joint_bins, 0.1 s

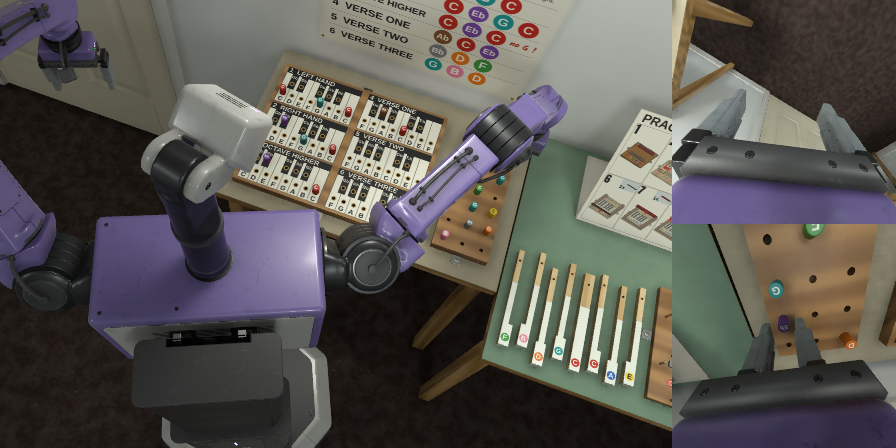R joints 128 48 -23 65 7 -59 -6, 422 -670 66, 0 0 -100, 41 91 0, 29. L joints 151 25 16 97 -12 -74 40, 521 271 254, 0 0 -100, 0 100 0, 94. Torso joints 736. Base. Camera -269 -92 1290, 40 -11 -91, -8 -99 8

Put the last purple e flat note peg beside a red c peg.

126 128 129 128 128 129 128 80 128 128 128 128 128 128 128 255 128 128 128 128
